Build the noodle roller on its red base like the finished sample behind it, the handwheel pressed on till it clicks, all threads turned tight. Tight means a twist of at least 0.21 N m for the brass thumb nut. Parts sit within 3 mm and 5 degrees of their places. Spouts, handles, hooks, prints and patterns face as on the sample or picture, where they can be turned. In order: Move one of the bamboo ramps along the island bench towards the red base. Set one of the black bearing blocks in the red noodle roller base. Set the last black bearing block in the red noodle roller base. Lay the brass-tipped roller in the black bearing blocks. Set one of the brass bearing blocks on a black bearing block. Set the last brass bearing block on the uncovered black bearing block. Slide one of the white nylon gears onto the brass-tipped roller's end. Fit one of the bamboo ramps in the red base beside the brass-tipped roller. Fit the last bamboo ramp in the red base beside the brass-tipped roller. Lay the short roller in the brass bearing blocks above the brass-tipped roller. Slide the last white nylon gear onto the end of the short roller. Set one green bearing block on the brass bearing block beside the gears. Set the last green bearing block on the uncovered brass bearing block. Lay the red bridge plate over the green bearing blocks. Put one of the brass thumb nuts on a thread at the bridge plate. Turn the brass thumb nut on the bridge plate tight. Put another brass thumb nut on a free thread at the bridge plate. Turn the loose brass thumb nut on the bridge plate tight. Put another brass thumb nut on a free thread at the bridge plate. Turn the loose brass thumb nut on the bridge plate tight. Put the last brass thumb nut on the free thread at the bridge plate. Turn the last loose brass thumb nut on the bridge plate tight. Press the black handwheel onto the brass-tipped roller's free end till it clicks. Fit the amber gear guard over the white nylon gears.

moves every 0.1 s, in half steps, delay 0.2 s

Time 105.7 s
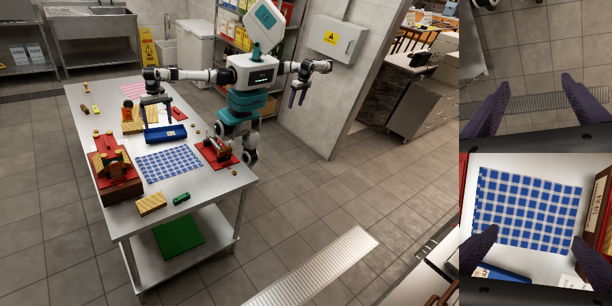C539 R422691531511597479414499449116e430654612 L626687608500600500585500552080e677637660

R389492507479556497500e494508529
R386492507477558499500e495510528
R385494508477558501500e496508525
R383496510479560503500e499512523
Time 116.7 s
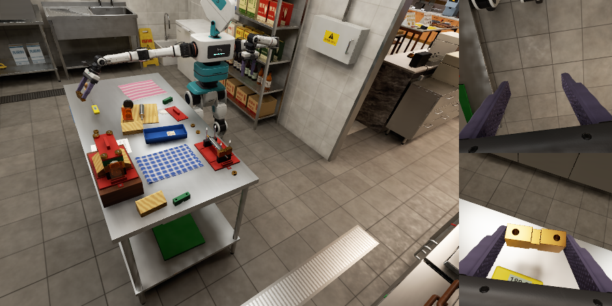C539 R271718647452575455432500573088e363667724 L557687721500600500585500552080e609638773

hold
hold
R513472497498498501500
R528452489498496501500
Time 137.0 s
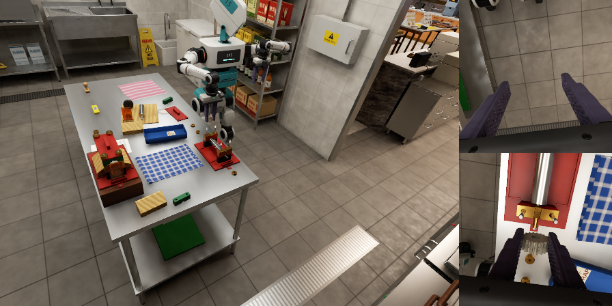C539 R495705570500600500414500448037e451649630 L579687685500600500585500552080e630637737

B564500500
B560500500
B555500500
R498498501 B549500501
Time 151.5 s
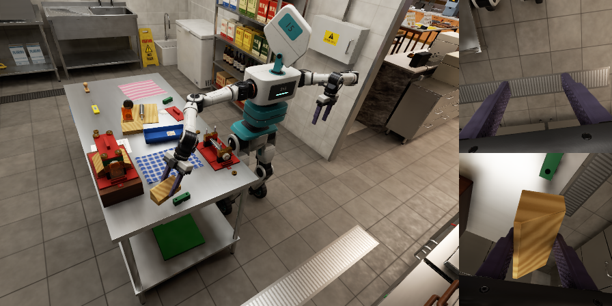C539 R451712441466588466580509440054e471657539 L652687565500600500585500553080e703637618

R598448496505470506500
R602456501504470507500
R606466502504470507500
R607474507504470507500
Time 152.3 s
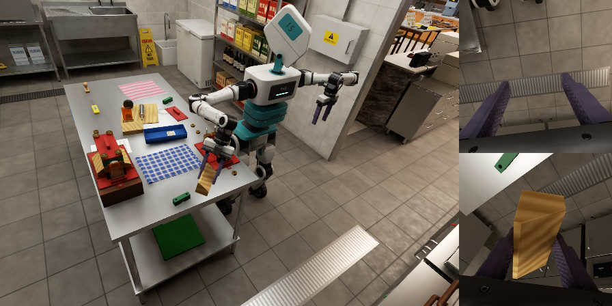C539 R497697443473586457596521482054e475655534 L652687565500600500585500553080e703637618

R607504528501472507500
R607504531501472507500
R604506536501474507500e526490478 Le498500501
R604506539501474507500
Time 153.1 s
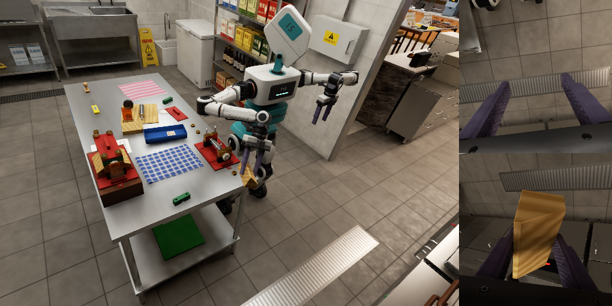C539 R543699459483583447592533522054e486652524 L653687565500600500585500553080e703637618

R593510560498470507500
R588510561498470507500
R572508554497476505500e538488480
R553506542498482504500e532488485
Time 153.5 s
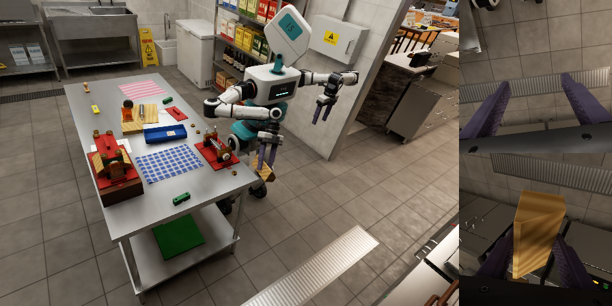C539 R564701472491581443583539541054e496652518 L653687565500600500585500553080e703637618

R527502522500490503500e519498491
R508500506e503500497
R500498500500498500500
R500498500
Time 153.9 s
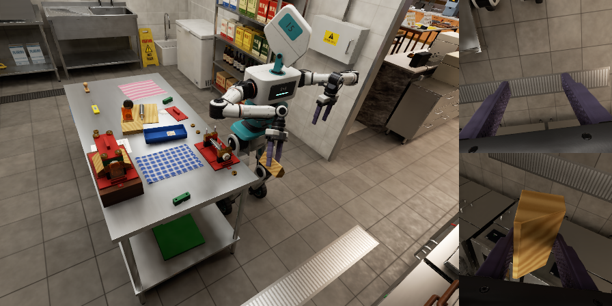C539 R571702477493581441578541548054e500650516 L653687565500600500585500553080e703637618

B499500500
B492500500
B479500499
B465500498
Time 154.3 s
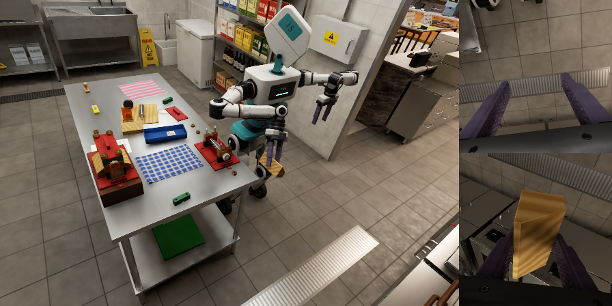C539 R571702477494581441577541548054e500650516 L652687565500600500585500553080e703637618

B453500498
R498496504499500498500 B445500497
B441500497
B442500497
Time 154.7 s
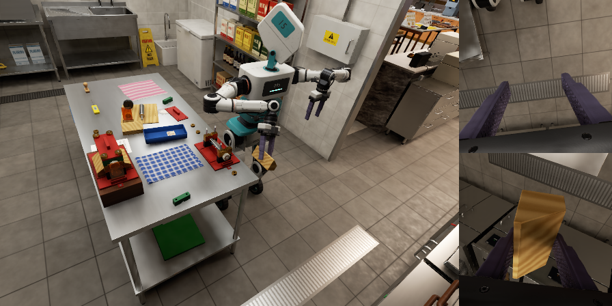C539 R559702495494581441578541547054e488650534 L641687582500600500585500552080e692637635

B447500498
B455500498
B466500498
B480500499
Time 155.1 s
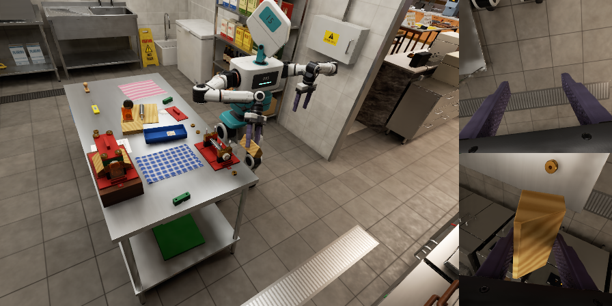C539 R546702516493580441578541547054e475650555 L628687602500600500586500552080e680637654

B492500500
B491500500
B478500501
B463500502
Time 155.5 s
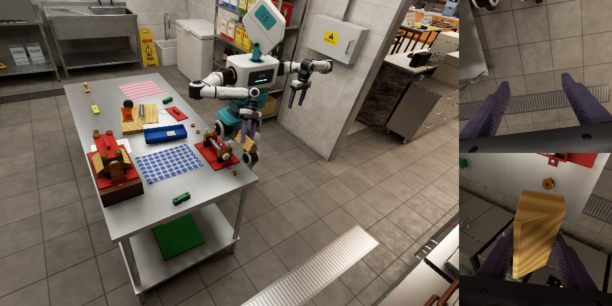C539 R542703520493581441578541547054e472650561 L625688607500600500586500552080e677637660

B451500502
B444500502
B441500502
B442500502
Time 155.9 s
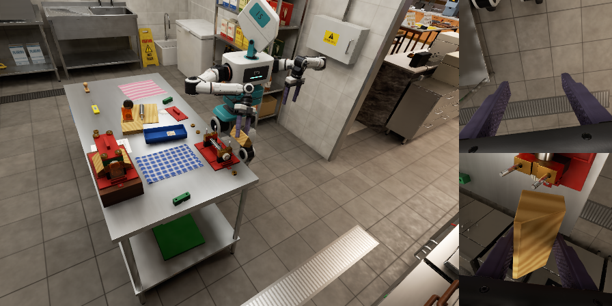C539 R533702538493581441578541547054e462650577 L615687625500600500585500552080e667637677

B447500502
B457500502
B469500502
B483500501
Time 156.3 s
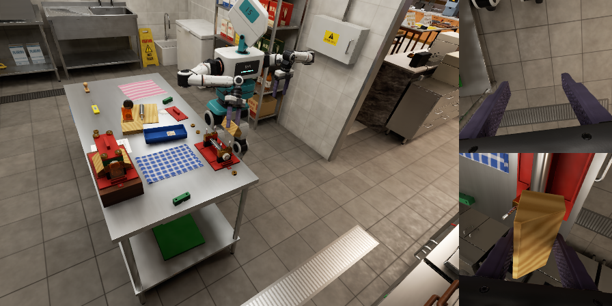C539 R521702559494580441578541548054e451650597 L603687646500600500585500553080e655637698

hold
hold
hold
hold
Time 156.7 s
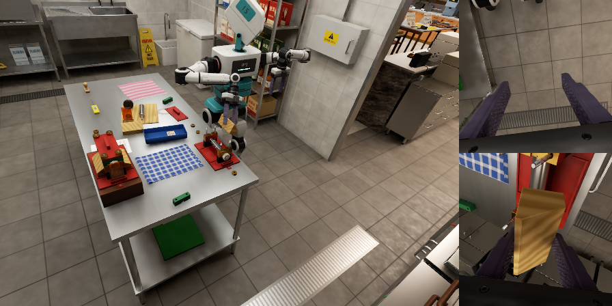C539 R520702562494581441578541548054e449650601 L602687649500600500585500553080e652637702

hold
hold
hold
R498518501
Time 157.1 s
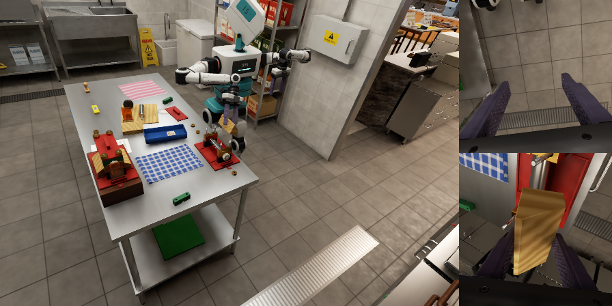C539 R520702562494581441578541548054e449650600 L602687649500600500585500553080e652637702

R496540501500502500500
R496562501
R497578500500502500500
R497584500
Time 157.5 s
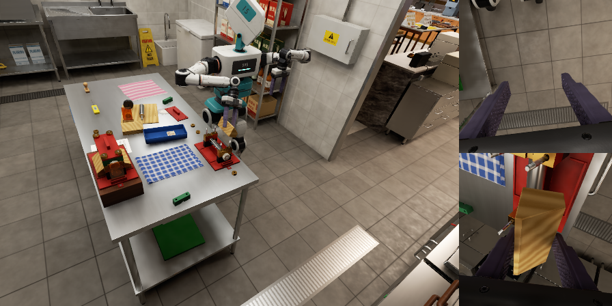C539 R519710562493581441578541547054e449653600 L602687649500600500585500553080e652637702

R498578501
R501562502
R501546502
R501524502
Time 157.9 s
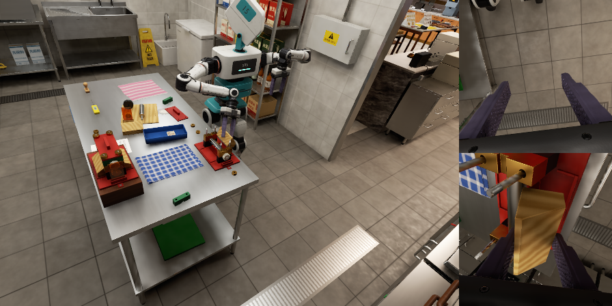C539 R519728562493581441579541546054e450660600 L602687649500600500585500553080e652637702

hold
hold
hold
hold
R499496498
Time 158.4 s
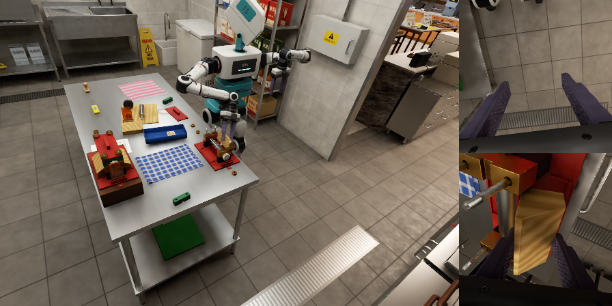C539 R519731562493581441578541547054e450661599 L602687649500600500585500553080e652637702

hold
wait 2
R497510500496500498500
R494520500493500495500
R494524500493500495500
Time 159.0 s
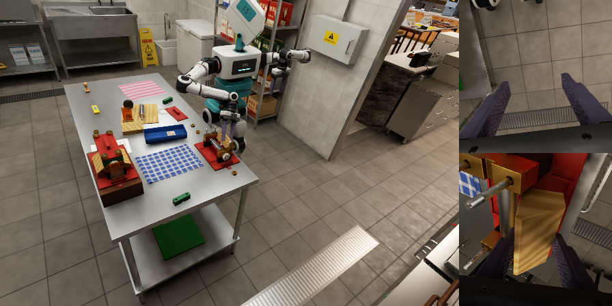C539 R519731561493580441579541546054e450661600 L602687649500600500585500553080e652637702

R497518500496500495500
R497514503
R500512503
R498510501
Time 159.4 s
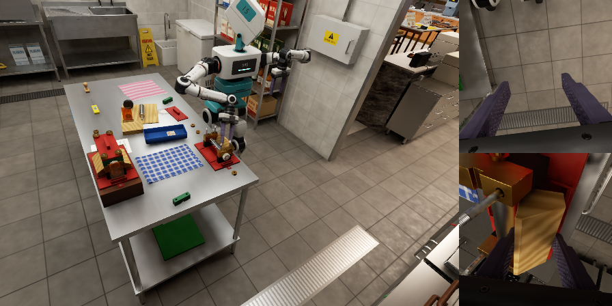C539 R518736561496578438580540545054e448664601 L602687649500600500585500553080e652637702

R497506503503500500500
R498504501506500500500
R500504500507500502500
R500506500509500498500
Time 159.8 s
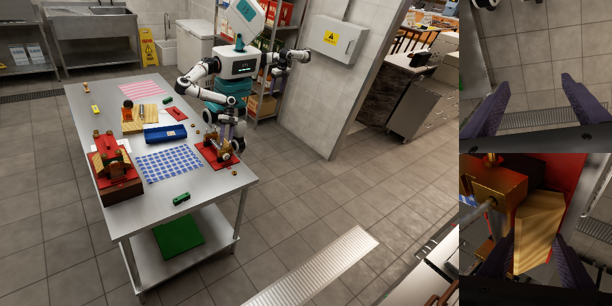C539 R518738561496579438580539545054e448664601 L602687649500600500585500553080e652637702

R500506500510500494500
R500504500509500489500
R500502500508500491500
R501500502505500493500
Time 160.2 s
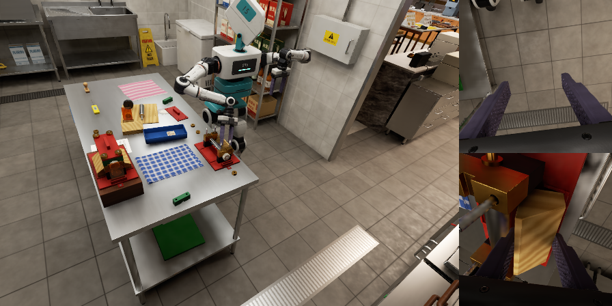C539 R518739561498583444581534548054e445664602 L602687649500600500585500553080e652637702

hold
hold
R503500503500502500510
R503500503500502500504
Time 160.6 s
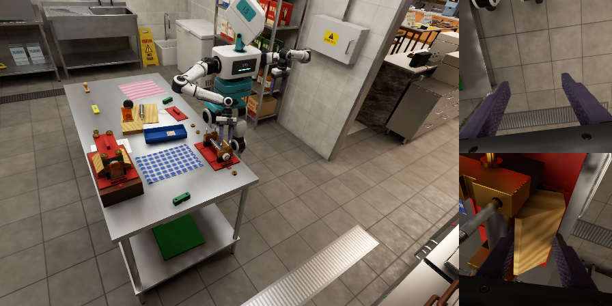C539 R517739561502585447582529549054e444663603 L602687649500600500585500553080e652637702

hold
hold
hold
hold
hold
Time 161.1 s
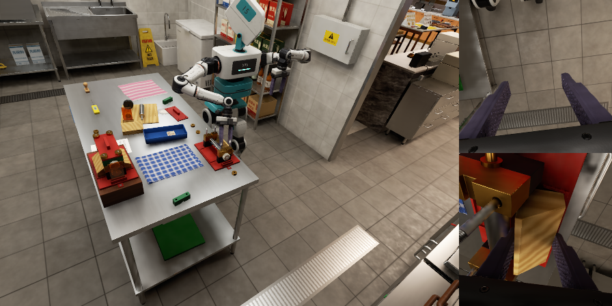C539 R517739561501585447582530549054e444663603 L602687649500600500585500553080e652637702

hold
R500498500
R503484503502500499500
R505470503502498496500
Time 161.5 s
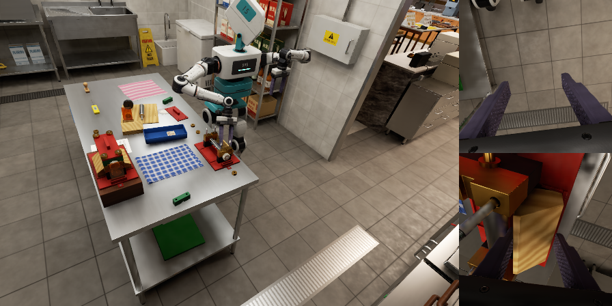C539 R518739561501585447582529549058e444663603 L602687649500600500585500553080e652637702

R501470502505498490500
R496478498508500485500
R493484495511500482500
R493486495511500482500
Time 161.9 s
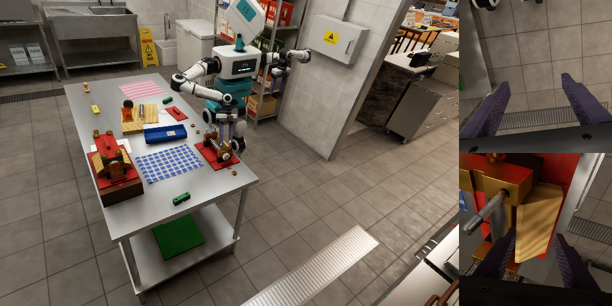C539 R518733561508586450584522550058e439661605 L602687650500600500585500553080e652637702

R493484495510500481500
R493482495510500484500
R495476497509500486500
R496472498506500489500
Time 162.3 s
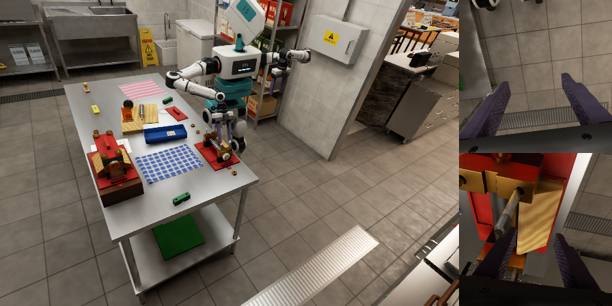C539 R516730561518588456586507551058e433660610 L602687649500600500585500553080e652637702

R499480498
R500492500
hold
hold
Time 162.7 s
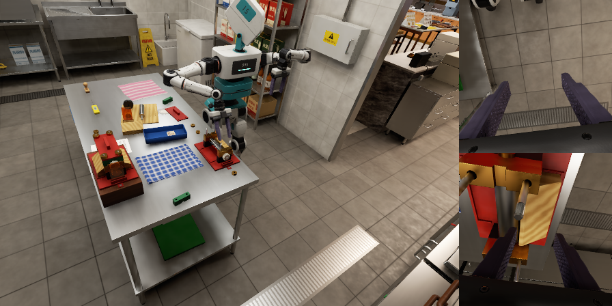C539 R516726560524588460586500551058e429659613 L602687650500600500585500553080e652637702

hold
hold
R500504500
hold
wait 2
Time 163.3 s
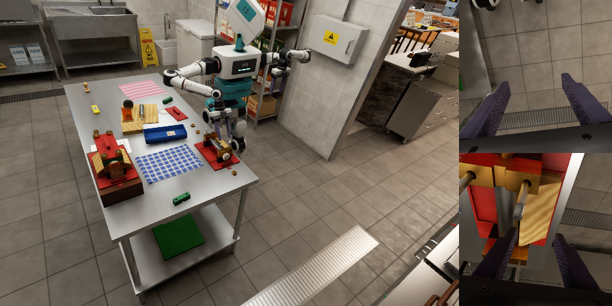C539 R516726560524588460586500551058e429659613 L602687650500600500585500553080e652637702

R489480496502504499527
R472464490503510500500
R440474478505520503500
R409494466508530503500
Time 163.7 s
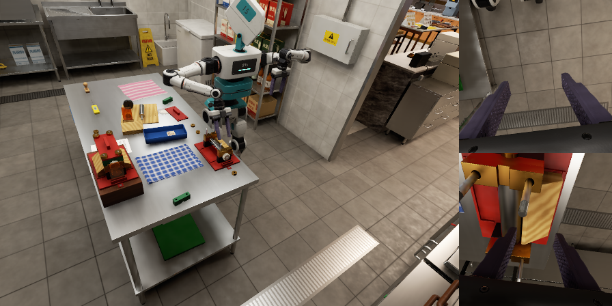C539 R513722559523589460588500548058e428658614 L602687649500600500585500553080e652637702

R395502465508534503500
R391502470508534503500
R392502478510532502500
R390502485510530502500
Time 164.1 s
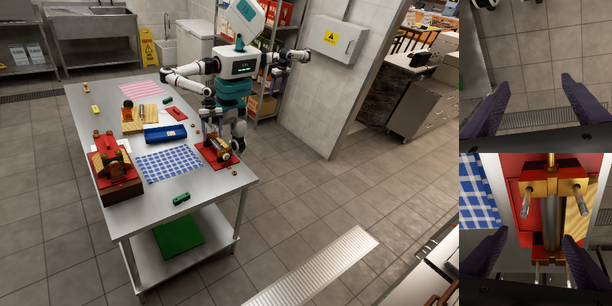C539 R491721552511592461597499526085e422658621 L602687649500600500585500553080e652637702

R390502490508530503500
R390502493507530502500
R391502500508530501500
R391502506508528501500e478504535
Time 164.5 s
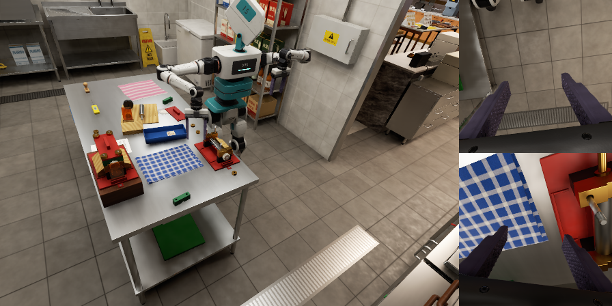C539 R467722549502594466600499503085e416658629 L602687650500600500585500553080e652637702

R392502510508528501500e479508537 Le500504497
R393502514508528501500
R395504520507528499500
R393506527507528499500
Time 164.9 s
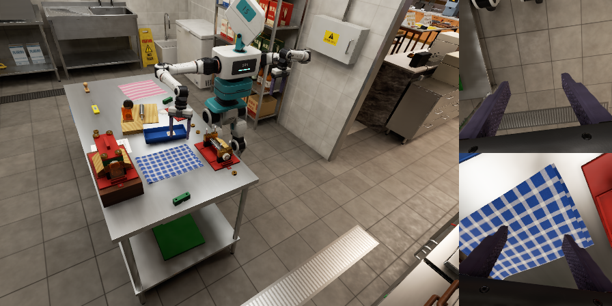C539 R446722551496596472599499484085e413659635 L602687650500600500585500553080e652638702

R395504529507528499500
R397504535507530499500
R400504540509530498500e489506533
R399504543507530496500e491510529
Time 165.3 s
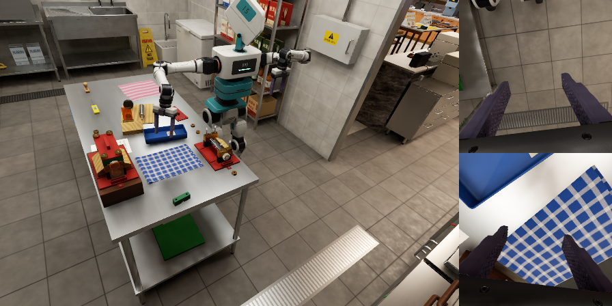C539 R422723557492597479593499463085e409659643 L602687650500600500585500553080e653638702

R402506546507530496500
R406508551507532496500
R410508558507534496500
R411506562507534496500
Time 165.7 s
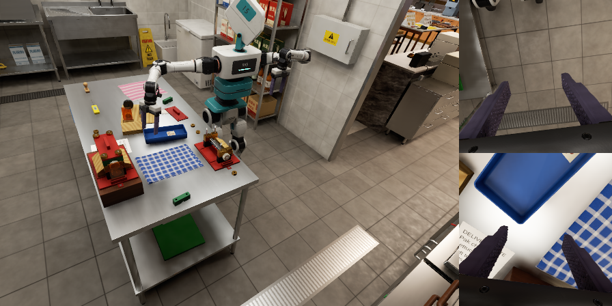C539 R397725568492599488580499439085e406660652 L602687649500600500585500553080e653638702

R415508567508534493500e495506528
R420510570508536493500e496508525
R426510576508540493500e496506525
R433510575506540492500
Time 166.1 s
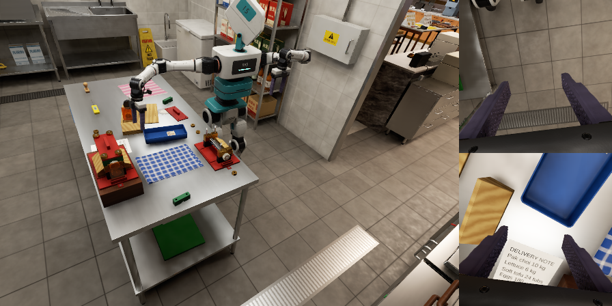C539 R379727583495600495560499420085e405660658 L602687650500600500585500553080e653638702

R446510566505534493500
R461508550503526495500
R481504527503516497500
hold
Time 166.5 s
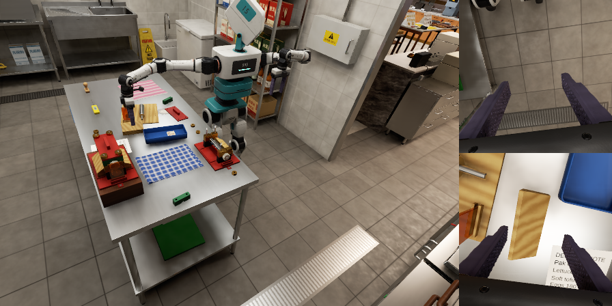C539 R366729597500600499538499407085e404661663 L602687650500600500585500553080e653638702

R500500500
hold
R499504498
R502526496500498500500
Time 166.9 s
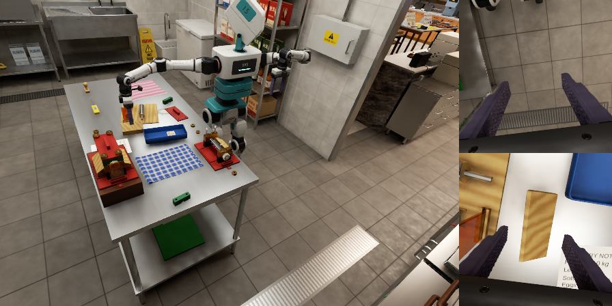C539 R366729598500600500535500406085e404660663 L602687650500600500585500553080e652638702

R505550493
R505564493498498501500e503526500
R503564497
R500554500
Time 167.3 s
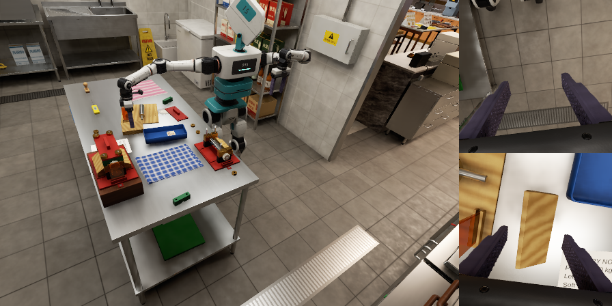C539 R366736598500600500536500407085e404662662 L602687649500600500585500553080e652638702

R500538500
R500520500
hold
hold
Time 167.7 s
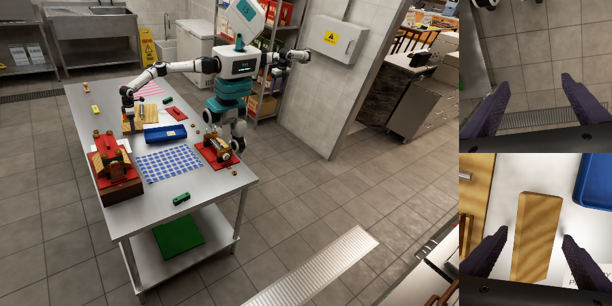C539 R366747597500600500537500407085e405666661 L602687649500600500585500553080e653638702

R500498500500500500460
R500500500500500500460
R500500500500500500460
hold
R500500500500500500460
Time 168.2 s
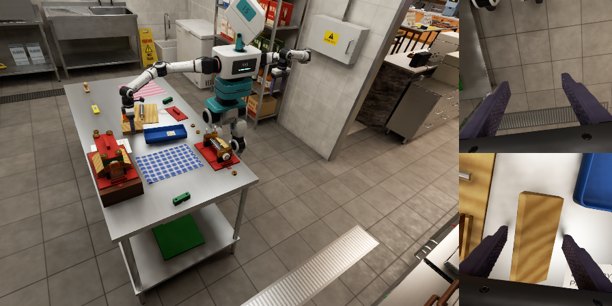C539 R366747597500600500537500407075e405666661 L602687650500600500585500553080e653638702

R500500500500500500490
R500500500500500500490
R500500500500500500490
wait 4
R500472500
R500442500
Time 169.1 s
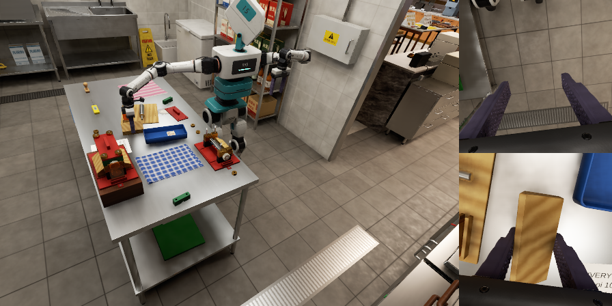C539 R366747597500600500537500407054e405666661 L602687650500600500585500553080e653638702

R500416500e498476510
R500400500e498474507
R501394502e498476501
R503394500
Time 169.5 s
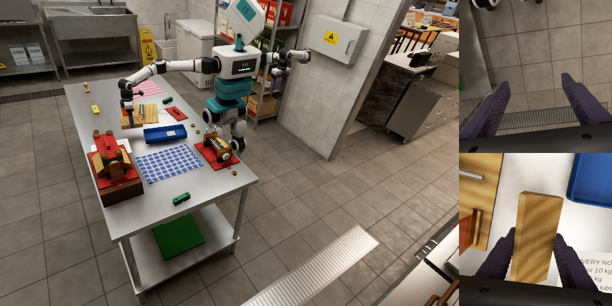C539 R366730597500600500537500407054e404661663 L602687650500600500585500553080e652638702

R509396498502504499500
R522402491503508500500
R548426479504516502500e505454490
R573454468507524502500e508448491
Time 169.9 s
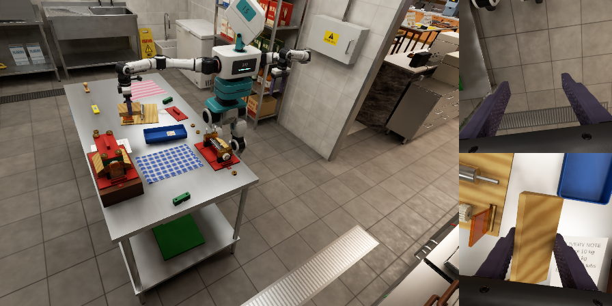C539 R369707597500600500534500406054e404654661 L601687650500600500585500553080e652638702

R590480463507528502500e507462483
R598496459503532500500e504486480
R599500458499532498500e503498479
R599500455497532497500e504504475
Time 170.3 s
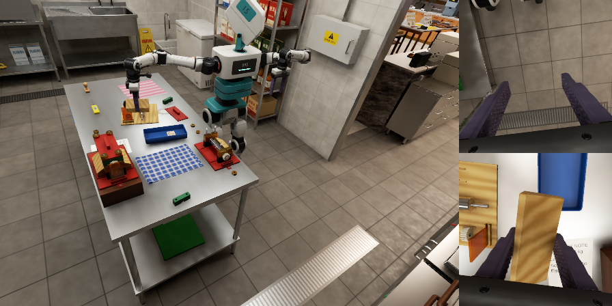C539 R384701590498600505517505402054e406647659 L602687649500600500585500553080e652638702

R599500455496534495500
R601498457493534492500
R601498457494534490500
R601498457495534488500
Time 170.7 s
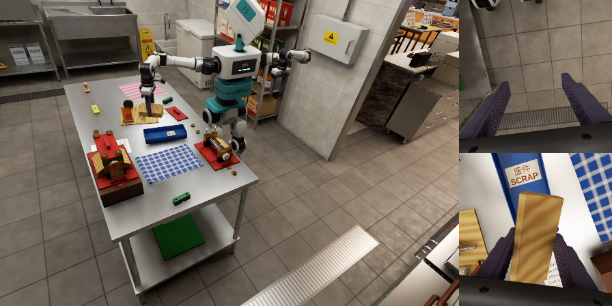C539 R409701579502600502488502401054e407647652 L602687649500600500585500553080e652638702

R601498457502532487500
R602498458507532486500
R600500460511534488500
R599500461515534490500
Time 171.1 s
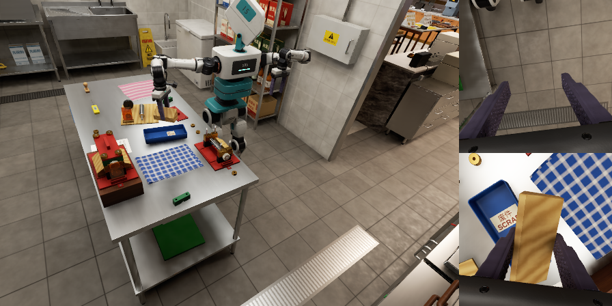C539 R429701571510599501467504406054e409649645 L602687650500600500585500553080e652638702

R600498462520532490500
R600498462522530491500
R600498462522528494500e563526418
R600498462522528494500e569512424
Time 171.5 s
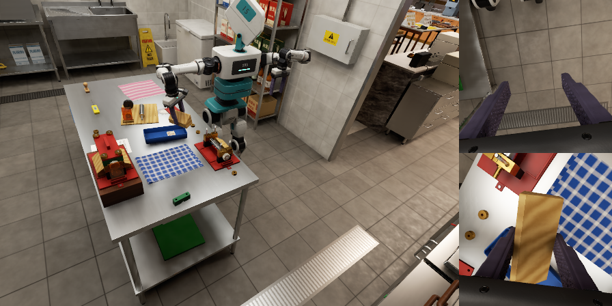C539 R454701561520597512443522421054e421658622 L602687649500600500585500553080e652638702

R602496461519528494500e574510432
R600498460516530494500
R597510462512530492500
R589526465508528493500
